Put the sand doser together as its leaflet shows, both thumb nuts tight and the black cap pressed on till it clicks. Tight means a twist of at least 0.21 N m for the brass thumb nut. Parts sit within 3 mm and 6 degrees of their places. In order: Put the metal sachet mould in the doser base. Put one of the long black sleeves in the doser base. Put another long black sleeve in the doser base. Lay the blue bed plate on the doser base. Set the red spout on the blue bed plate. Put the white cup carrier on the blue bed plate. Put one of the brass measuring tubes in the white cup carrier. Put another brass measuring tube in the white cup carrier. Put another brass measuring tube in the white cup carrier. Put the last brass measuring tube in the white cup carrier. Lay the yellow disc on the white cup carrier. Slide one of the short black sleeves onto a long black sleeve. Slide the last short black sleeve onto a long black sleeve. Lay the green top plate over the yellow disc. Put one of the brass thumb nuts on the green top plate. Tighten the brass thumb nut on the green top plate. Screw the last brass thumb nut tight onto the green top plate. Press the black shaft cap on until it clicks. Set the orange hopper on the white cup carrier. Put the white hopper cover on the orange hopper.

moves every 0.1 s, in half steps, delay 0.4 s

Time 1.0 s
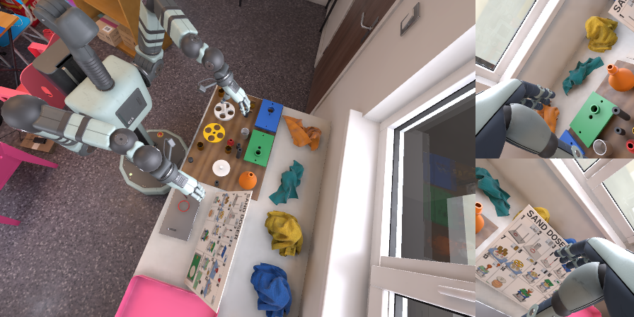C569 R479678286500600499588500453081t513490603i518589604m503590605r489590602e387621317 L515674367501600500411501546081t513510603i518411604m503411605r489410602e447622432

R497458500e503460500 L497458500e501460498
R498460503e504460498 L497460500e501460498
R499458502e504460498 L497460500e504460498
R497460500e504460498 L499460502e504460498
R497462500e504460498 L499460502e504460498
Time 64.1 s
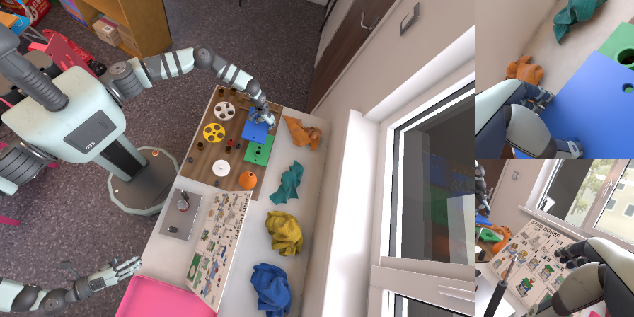C569 R425712230542575552586450502081t513490603i518589604m503590605r489590602e330652228 L557739381485599505406484531062t513495604i517420607m503421605r490421602e483660412

L439454429e507482478
L438454426500498503500
L437458427
L437458425
L435464426
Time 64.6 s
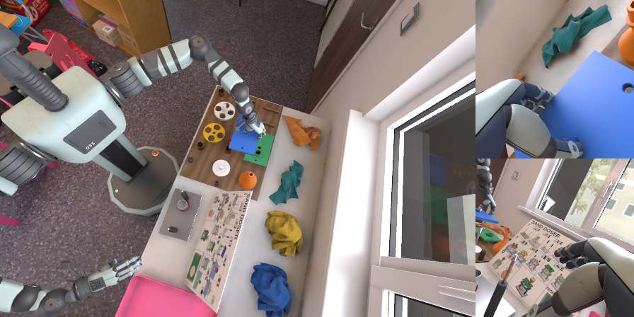C569 R425712230542575552586450502081t513490603i518589604m503590605r489590602e330652228 L540726361485599505406484530062t513495604i517420607m503421605r490421602e481653414

L434466425
L432468424
L434472422500498500500e498450423
L434474422e490444414
L432478424e481444413
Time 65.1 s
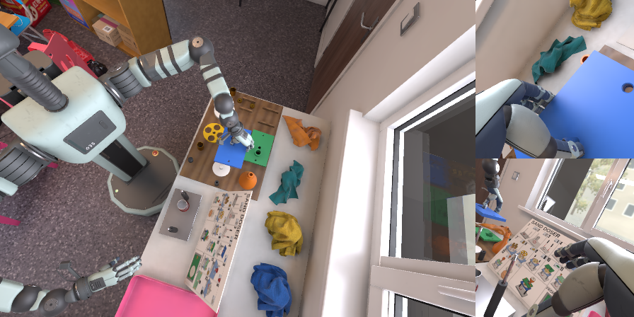C569 R425712229542574552586450502081t513490603i518589604m503590605r489590602e330652228 L523715340484599505406484529062t513495604i517420607m503421605r490421602e483646404

L432482424e478458413
L431484423e476470412
L432486424499498502500e468468410
L432490424e463474409
L432492424e455478411
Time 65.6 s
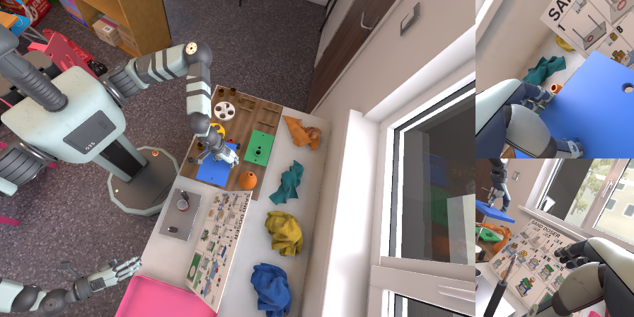C569 R425712229542574552586450502081t513490603i518589604m503590605r489590602e330652228 L506709319485599505405484528062t513495604i517420607m503421605r490421602e482632383

L432494424i500508501r500506501e448482413
L432492424
L431492425
L434496428
L445510441499498502500r500504500
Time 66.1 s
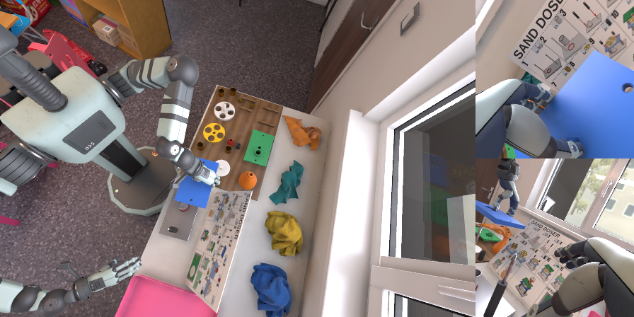C569 R425712229542574552586449502081t513490603i518589604m503590605r489590602e330652228 L487706297484599505405484527062t513495604i517420607m503421605r490421602e472624358

L458526456
L477534478
L492532497
L501518506
L501504506
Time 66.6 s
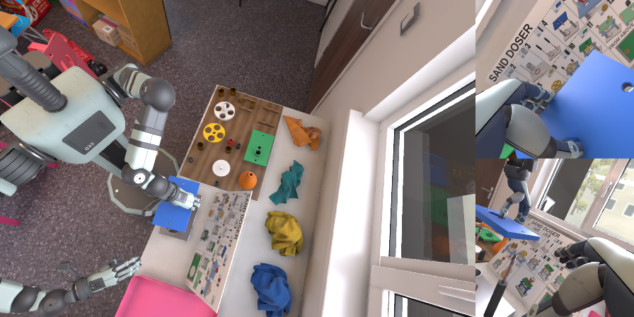C569 R425712229542574552586449502081t513490603i518589604m503590605r489590602e330652228 L470707276484599505405484526062t513495604i517420607m503421605r489421602e459625338

hold
L499496502500500500500
hold
L500498503t498480498r501505500
L501504506498502499500
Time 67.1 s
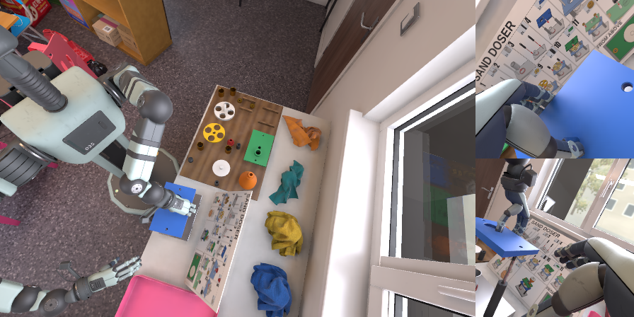C569 R425712229542574552586450502081t513490603i518589604m503590605r489590602e330652228 L467714272484599504405483526062t513495604i517420606m503421605r489421602e457629333

L501508506496504499500
L501508506497504500500
L499508504
L499512504
L498518503
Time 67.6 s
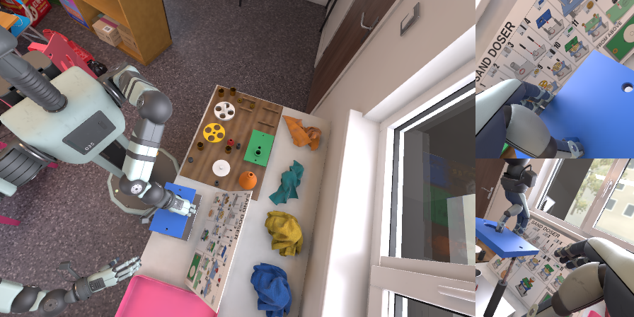C569 R425712229542574552586449502081t513490603i518589604m503590605r489590602e330652228 L467714272485599504405484527062t512495604i517420606m503421605r489421602e457629333

L499528504
L500536503
L500538503
L499538504
L499538504
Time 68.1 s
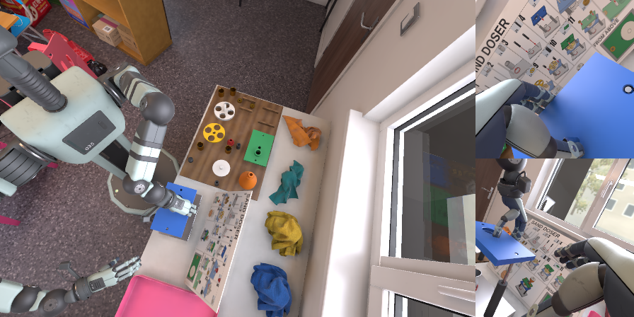C569 R425712229542574552586449502081t513490603i518589604m503590605r489590602e330652228 L467718273485599504405484528062t512495604i517420607m503421605r489421602e458631332

L498538503e504532488
L498536503e504534488
L499530504
L500516503
hold
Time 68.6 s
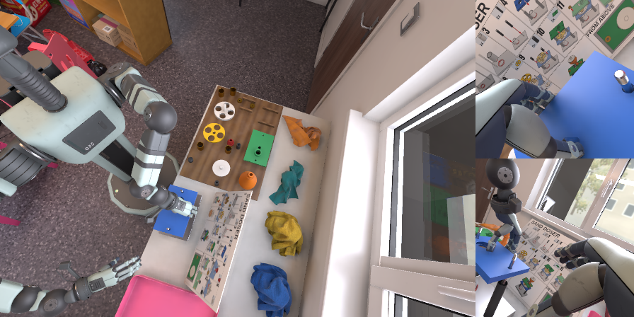C569 R425712229542574552586449502081t513490603i518589604m503590605r489590602e330652228 L467729273485599504405484528062t512495604i517420607m503421605r489421602e459638329

hold
hold
L498502503t500485500i500506501m501508500r500504500
Lt500495500i500502500m500503500r500501500
Lt500501500i500499500m500499500r500499500
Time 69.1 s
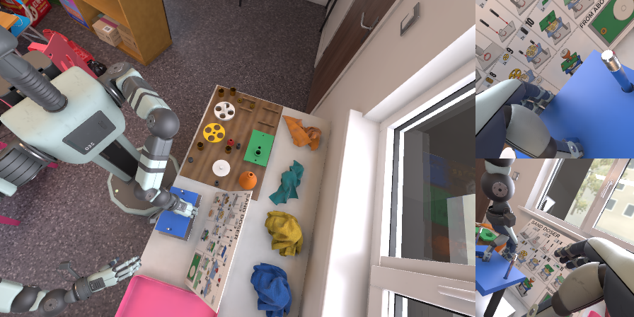C569 R425712229542574552586449502081t513490603i518589604m503590605r489590602e330652228 L467736273485599503405484529062t512495604i517420607m503421605r489421602e460643328

hold
Li500499500m500499500r500499500
Lt500501500i500499500m500499500r500499500
Lt500503500i500497499m500497500r500497500
Lt500508500i500496499m500494500r500494500
Lt501511500i500495499m500495500
Lt501510499i500496499m500498500r500498500
L500494503t501507499i500498499m500501500
L500476503t501500500
L500456503t500497501
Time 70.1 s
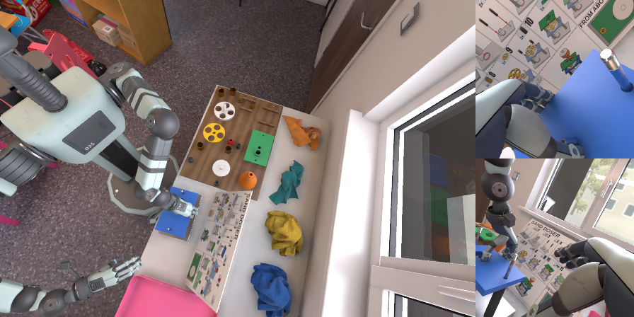C569 R425712229542574552586449502081t513490603i518589604m503590605r489590602e330652228 L467736273484599504406484529072t512500604i517416606m503416605r489417602e460643328

L500440503i500499499
L500434503
L500442503i500499499
L500458503t500499500i501499499
L500476503
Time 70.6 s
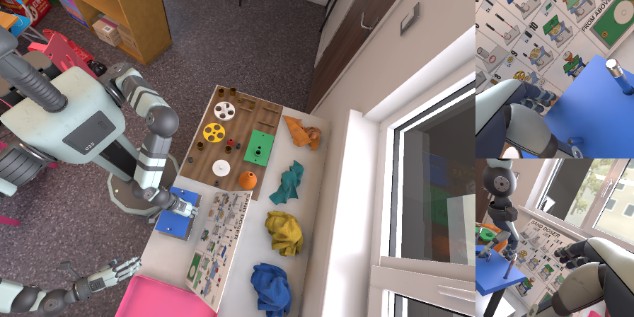C569 R425712229542574552586449502081t513490603i518589604m503590605r489590602e330652228 L467732273484599503406484529081t513509604i517415605m503415605r489415602e460640329

hold
Li500497499
hold
hold
hold
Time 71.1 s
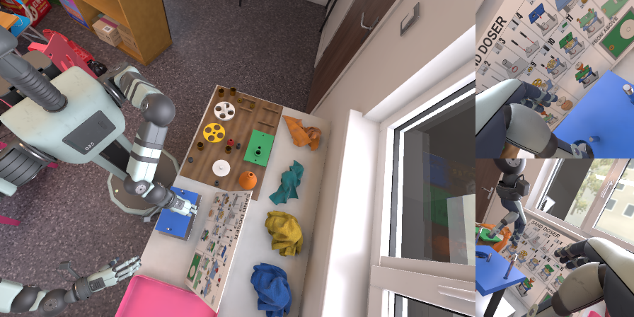C569 R425712229542574552586449502081t513490603i518589604m503590605r489590602e330652228 L467719273485599503405484529077t513506604i518418606m503415605r489415602e459632332

L499500504
L501500506
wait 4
Lt500501500i501495499r500507500
Lt500503499i502494498m501498500r500530495
Lt500504499i502493498m502496500r501546477
Lt500504499m502496500r502541457
hold
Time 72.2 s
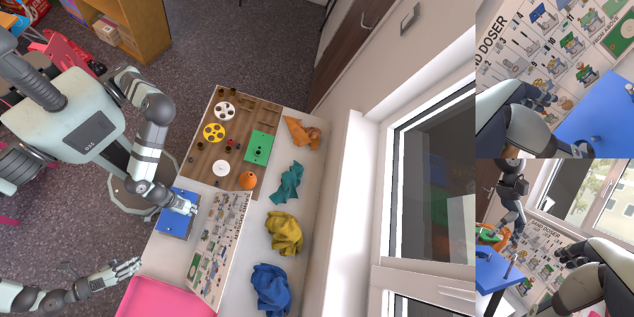C569 R425712229542574552586449502081t513490603i518589604m503590605r489590602e330652228 L468719273485599503405484529076t513506604i518419607m503415605r489415602e459632333

Lr501505477
hold
Lr501500496
hold
Ri501500500r500493501 Lr500500499
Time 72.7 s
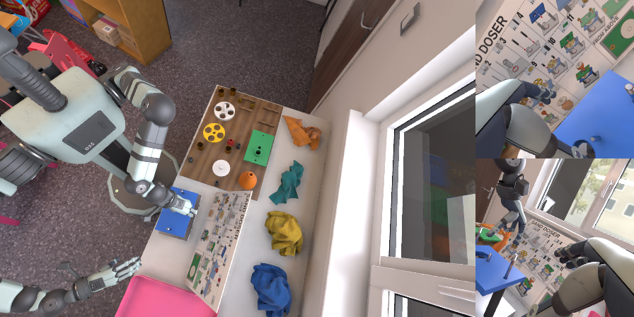C569 R425712229542574552586449502081t513490603i518589604m503590605r489590602e330652228 L468719273485599503405484529081t513511603i519412605m505411605r490466564e459632333

Rm501500500r500468497
Ri502500500m502500500r501447475
Rr502455458
Rr502477462
Rr501495479
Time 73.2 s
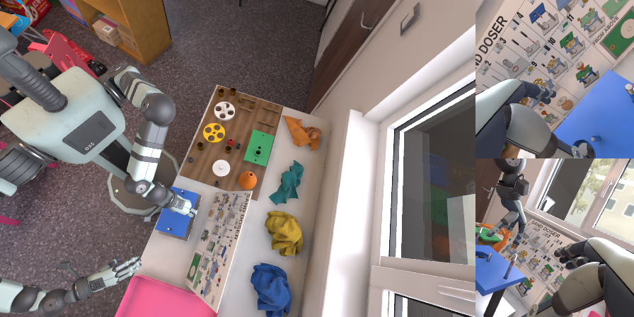C569 R425712229542574552586449502081t513490603i518589604m503590605r489585603e330652228 L468719273485599503405484529081t513511603i520411604m505411605r492466556e459632333

hold
Rr500500495
Rr500500496 L502492511t500497501i500503501m500504500
L504480525500498497500t500493501i500507501m500507500
L509474552500492497500t500490501i500510501m500510500
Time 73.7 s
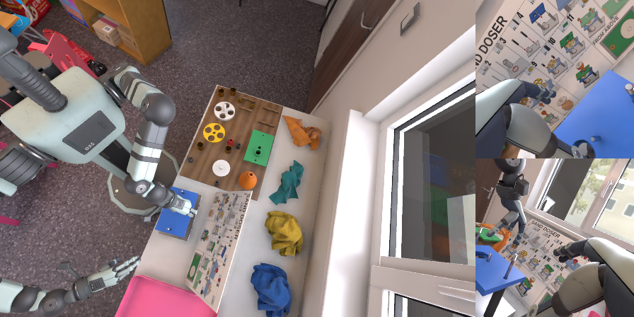C569 R425712229542574552586449502081t513489603i520589604m505590605r492534560e330652228 L468719273485599503405484529081t513511603i520411604m505411605r492466556e459632333

L514482581500488497500t500489500i500510500m500511500
L518488599501488496500t500489500i500510499m500511500e520466553
L519490604501486496500t500489500i500510500m500511500e516464555
L520490606501486496500t500493500i501509500m500507500
L523494605501486496500t500494500i501505500m500505500
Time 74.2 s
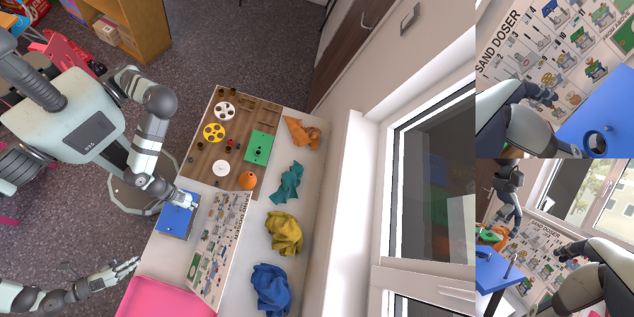C569 R425712229542574552586449502081t513489603i520589604m505590605r492533556e330652228 L469715281486599503404486525070t513502605i519420606m505419605r492466556e461628337

L528498606501484496500t500495500i500503500m500504500
L532504604502484494500t500493500i499503500m500504500r500500499e508480556
L538512599502486494500t499500500i500501500m500501500r500500499e510486553
L543518595501486496500t500498500i500502500m500502500
L548528592501486496500t500501500i500499500m501500500r500500501
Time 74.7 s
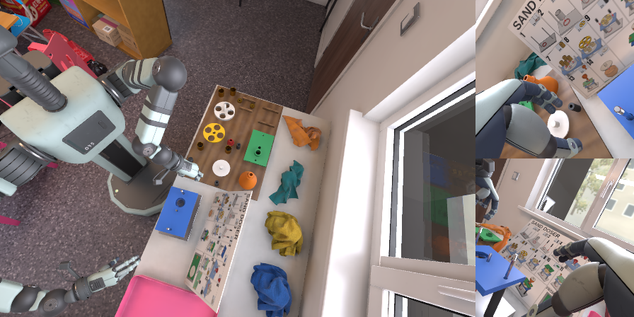C569 R425712229542574552586449502081t513489603i520589604m505590605r492533556e330652228 L474714309490599501401490512045t513490604i520433605m505432605r492466556e467620354

L555536587501486496500m501500500r500500501
L561542581501486496500i500499500m500499500
L562546574501486496500e535546557
L564548571500486493500e534552558
L567550568500488493500
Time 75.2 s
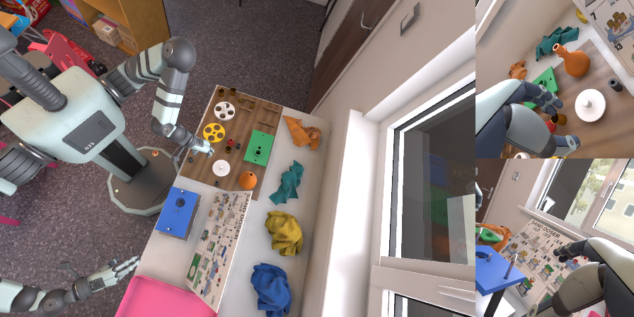C569 R425712229542574552586449502081t513489603i520589604m505590605r492533556e330652228 L486719335494600500400494498039t513487604i520435605m506435605r492466555e472619370

L565552567501488496500
L565552567501488496500
L562552564501488496500
L557548558499488494500
L540546543
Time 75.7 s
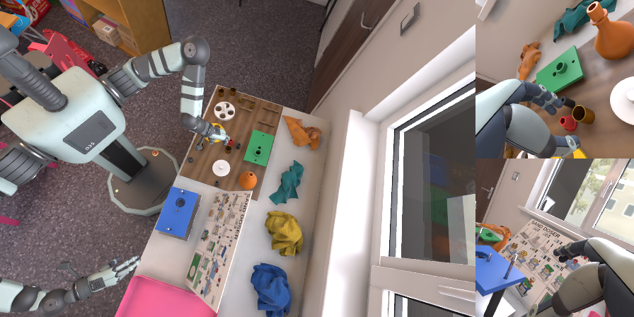C569 R425712229542574552586449502081t513489603i520589604m505590605r492533556e330652228 L504733355498600500401498485040t513487604i520434605m505434605r492466556e481631387

L519542522500496497500
L505530506
L498512499500500500500
hold
hold
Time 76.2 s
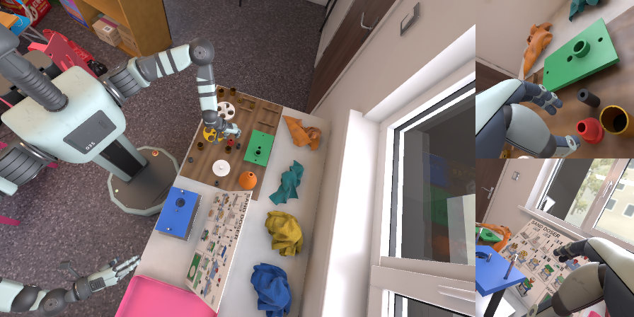C569 R425712230542575552586449502081t513489603i520589604m505590605r492533556e330652228 L518747369501600500403501476040t513487604i520434605m505434605r492466556e484643399

hold
hold
hold
hold
L498498499
hold
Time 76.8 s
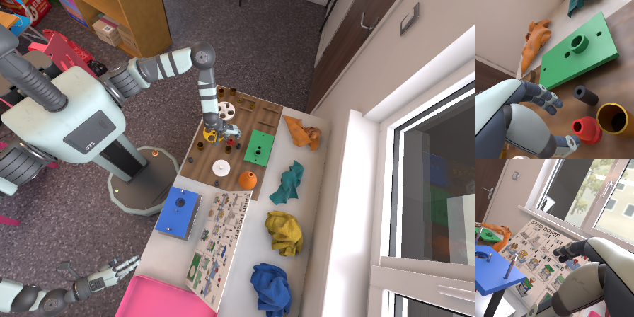C569 R425712229542574552586449502081t513489603i520589604m505590605r492533556e330652228 L518749369501600500403501476040t513487604i520434605m505434605r492466556e485646398

L499500502
hold
L499502502
L499516504499500502500
L498532506
L498536506497500500500
L500532503497500500500e506524499
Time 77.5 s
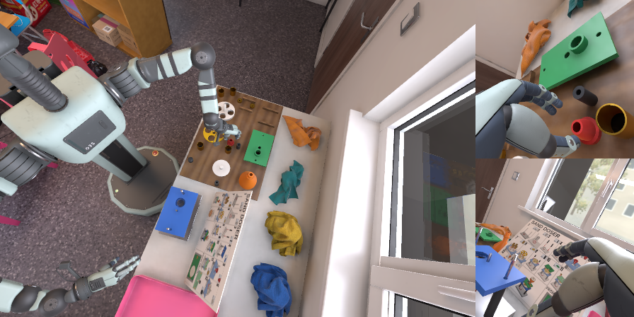C569 R425712229542574552586449502081t513489603i520589604m505590605r492533556e330652228 L518749369501600500403501476040t513487604i520434605m505434605r492466556e485646397

L499530504e506526495
L498526503e506520489
L497512500e503512492
hold
L499500502
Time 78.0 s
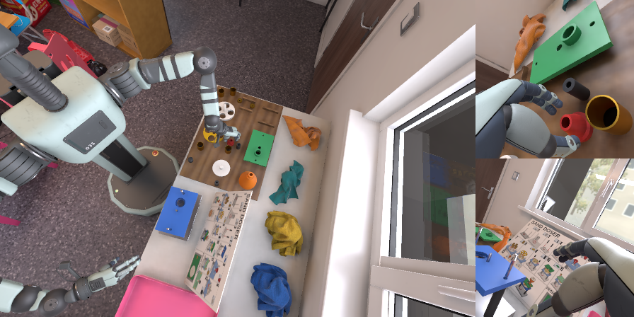C569 R425712229542574552586450502081t513489603i520589604m505590605r492533556e330652228 L518757369500600499403500476040t513487604i520434605m505434605r492466556e486651397

hold
Rt500502501i500496501m500498500 Lt500498500i500502500m500502500
Rt500505501i500492501m500495500 Lt500495500i500505500m500505500
Rt500508501i500490501m500492500 Li500505500
Rt500510501m500490500 Lt500495500i500505500m500505500
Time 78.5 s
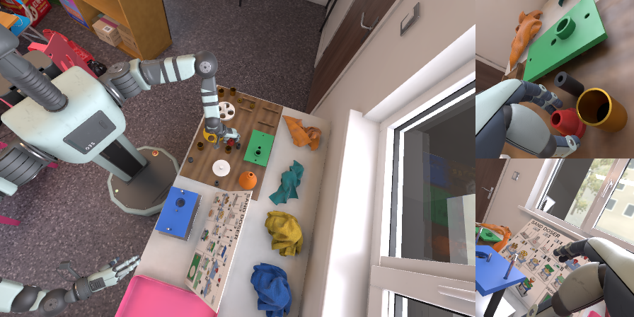C569 R425712229542574552586449502081t513489603i520589604m505590605r492533556e330652228 L518761369500600499403500476040t513487604i520434605m505434605r492466556e487653396

Rt500506500i500496500m500490500 Lt500496500i500505500m500505500
Rt500504500i500496500m500495500 Lt500496500i500505500m500505500
Rt500504500m500496500 Lt500496500i500505500m500505500
Ri500499500 Lt500498500i500501500m500505500
Rt500510500i500497500m500495500r500501498 L499498502t500501500m500505500
Rt499500500i500501500m500499500r500501500 Lt500493499i500504499m500502499r500500499
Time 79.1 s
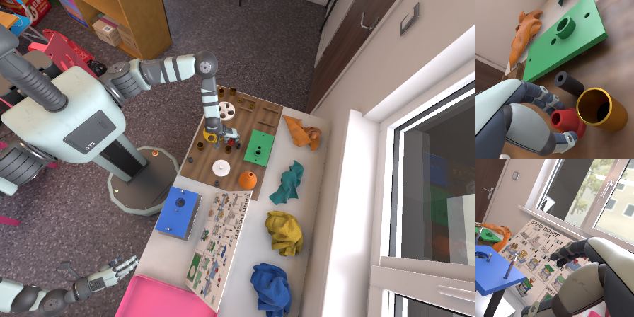C569 R425712229542574552586449502066t513500605i520578606m505578605r492533556e330652228 L518761369500600499403500475028t513481605i520441605m505441605r492466556e487653396

Rt500505500i500497500m500497500r500500499 Lt501486496i499507498m500504497r500500497
Rt500497500i500501500m500502500r500500501 Lt501485496m500503498
R500496503 L499496502m500504498
R501484508504502501500i500501500 L500476500i499508498m500506498r500500498
R504472515512504501500 L500454500r500500498
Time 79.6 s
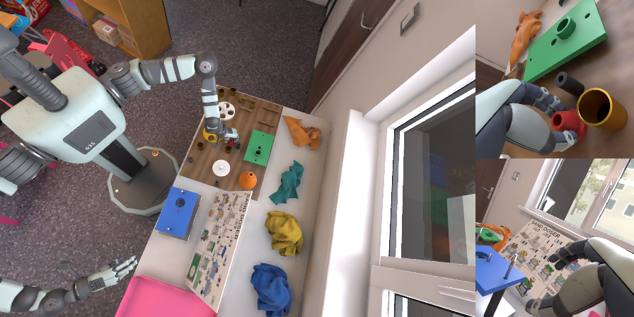C569 R425712229542574552586449502054t513507605i520574606m505573605r492534555e330652228 L518761369500600499403500475024t513481605i520444605m505446606r492466556e487653396

R508472523520506503500 L497430500r500500498
R511478531529508505500 L494414498497500500500t501487497r500500498
R513482535535510504500 L486408485490504503500t501485496i499509498m499507498r500500498
R515480536535510504500 L477414470482508504500t501484496r500500498
R517480538535510504500 L467432460475510506500t502483495i499510497m499508497r500499498e470484563
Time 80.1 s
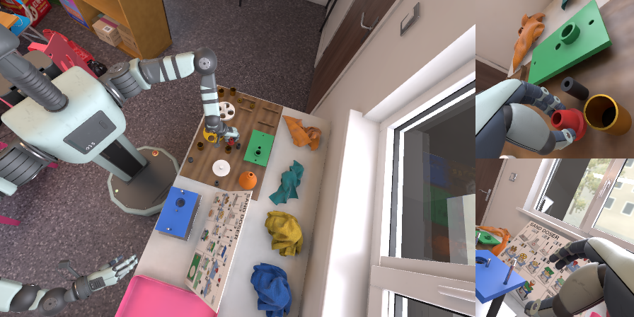C569 R426709231543573554587450499057t513505605i520575606m505575605r492534555e329652228 L519756369500600499403500476021t513478604i520444605m506445605r492466552e486650398

R515480539535510504500 L461456453471512508500
R517478540535510504500 L460470447470514507500r500499499
R517478538534510505500 L460478447468516506500t502483495m500507497r500499499
R515476536534510505500 L458480446467516507500
R515472539535512504500 L457480447467514507500
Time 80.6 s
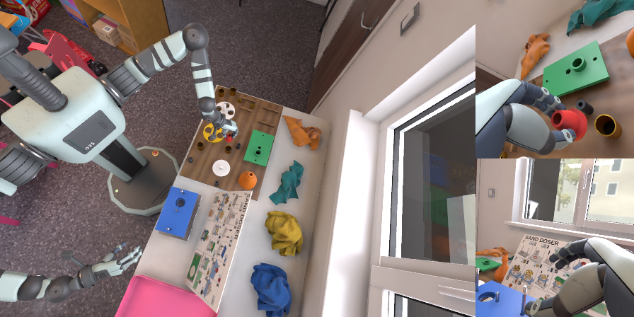C569 R430703240546555570587458476058t513504605i520575606m505575605r492534556e328654228 L513733363497599486402495481020t512478604i520444606m505446605r492466549e478639412

R515474539535512504500 L457478447467514507500
R515472539535510504500 L459476449468514509500
R515470539535510504500 L460474447468514506500
R515470539535510504500 L459472444468514506500
R512472537532508504500 L458470446467514507500
